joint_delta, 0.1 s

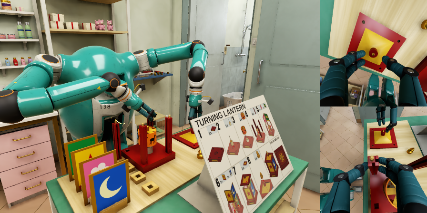R joints 75 49 -60 126 80 -54 91, 348 61 161, 2 70 -71, 100 -2 1, 18, tips 0 -18 145, 12 17 146, -12 17 146. L joints 98 80 -95 116 -85 70 -14, 414 281 92, 0 0 -100, 37 -93 0, 38, tips 0 28 145, 12 -27 147, -12 -27 146. Torso joints 470. Base. Camera 1000 -416 459, -74 61 -30, 64 77 -1

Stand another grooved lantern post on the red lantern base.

R500500500500500500500506t500497500i500504500m500504500 L500500500500500500500499t500500500i500500500m500500500 B500500500
